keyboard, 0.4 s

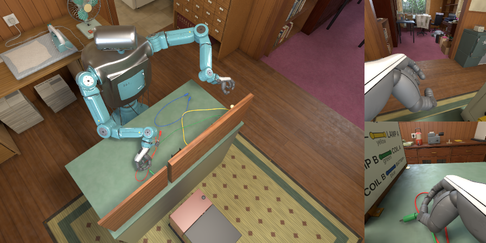R -154 1269 428, 33 71 -61, -88 0 -48, 0, tips 18 38 105, 20 48 106, 7 45 63. L 366 1135 912, 52 71 -48, -68 1 -73, 14, tips 17 -26 107, 17 -68 108, 6 -43 75. Base. Camera 1294, 4 86 51, 100 -4 0

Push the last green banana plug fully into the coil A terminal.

R> d6 s2 i3 q8 j2 z15 thumb -1 -20 6 index -5 28 6 middle 0 -1 8
